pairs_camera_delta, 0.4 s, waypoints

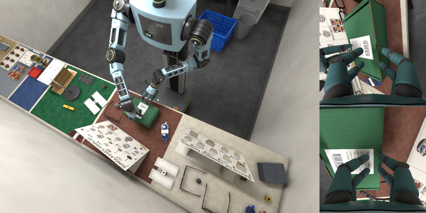R -172 68 1084, 10 36 93, -50 82 -27, 18, tips 19 -15 131, 19 20 133, -19 20 133, -19 -15 131. L -91 -50 1104, -39 69 62, 59 -33 74, 38, tips 19 26 131, 19 -28 131, -19 -28 131, -19 24 132. Base. Camera 1112, -11 -35 -93

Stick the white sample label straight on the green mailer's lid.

R: position x=+24 y=-40 z=+12 rotation rx=-0.6 ry=-0.1 rz=+0.1 grip=-4 thumb thumb_x=+0 thumb_y=+0 thumb_z=+0 index index_x=+0 index_y=-4 index_z=-2 middle middle_x=+0 middle_y=-5 middle_z=-2 ring ring_x=+0 ring_y=-1 ring_z=+0 | L: position x=+74 y=+33 z=-38 rotation rx=+1.1 ry=+0.2 rz=-8.6 grip=+32 thumb thumb_x=+0 thumb_y=+16 thumb_z=+0 index index_x=+0 index_y=-15 index_z=+0 middle middle_x=+0 middle_y=-15 middle_z=+0 ring ring_x=+0 ring_y=+19 ring_z=+0 | base forward=+0 left=+0 turn_left=+0.0
